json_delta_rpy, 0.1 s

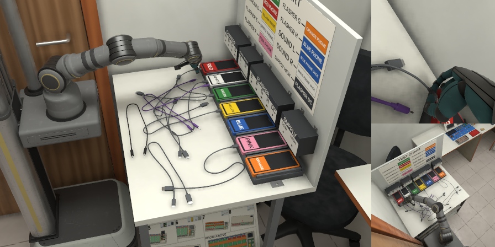R 613 173 826, 30 6 -95, 10 99 10, 1, tips 14 30 90, 17 49 91, 5 38 52. Base. Camera 255 -1233 1760, 16 74 -65, 97 -22 -1

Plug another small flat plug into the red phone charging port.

{"arm": {"position": {"x": 0.7, "y": -0.5, "z": 0.3}, "rotation": {"roll": -1.9, "pitch": -0.1, "yaw": 0.0}, "grip": 0.00}}
